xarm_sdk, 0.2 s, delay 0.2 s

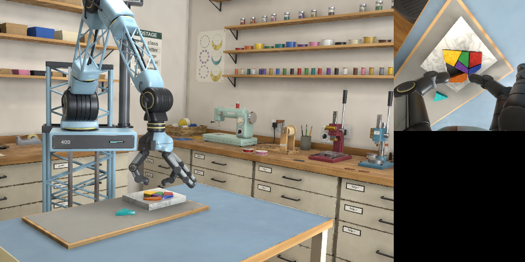R 579 235 935, 1 1 -100, 33 94 1, 39, tips 0 -32 158, 30 124 157, 0 31 160, -30 122 159. Camera 1848 -13 1254, -95 29 -11, 29 96 4
arm.set_servo_cartesian([578.5, 235.2, 934.8, 179.5, 0.3, 160.9])
arm.set_gripper_position(220)
arm.move_thumb(0.0, -32.1, 158.1)
arm.move_index(30.3, 124.0, 157.2)
arm.move_middle(0.0, 30.5, 160.4)
arm.move_ring(-30.3, 122.1, 159.3)

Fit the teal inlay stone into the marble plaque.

arm.set_servo_cartesian([641.6, 176.5, 934.0, 179.9, 0.3, 152.1])
arm.set_gripper_position(266)
arm.move_thumb(0.0, -36.9, 158.1)
arm.move_index(30.3, 124.1, 157.1)
arm.move_middle(0.0, 34.2, 159.6)
arm.move_ring(-30.3, 122.9, 158.2)
